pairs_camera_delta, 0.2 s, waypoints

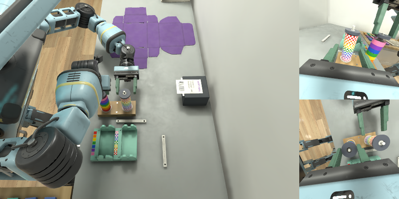R -198 -31 871, 0 27 96, 100 -2 1, 46. L -103 -36 949, 2 88 -47, -100 3 0, 64. Base. Camera 882, -1 -52 -85

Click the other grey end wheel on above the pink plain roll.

R: position x=+0 y=+6 z=+10 rotation rx=+0.0 ry=+0.1 rz=+0.0 grip=-12 | L: position x=+0 y=+0 z=+0 | base forward=+0 left=+0 turn_left=+0.0
